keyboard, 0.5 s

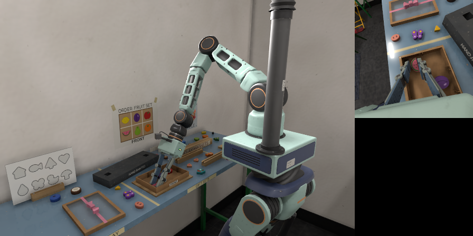R -89 502 905, -40 82 -40, -71 -1 70, 25. Base. Camera 1333, 0 25 97, 100 1 0

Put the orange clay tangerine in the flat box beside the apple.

> d1 r30 w4 e1
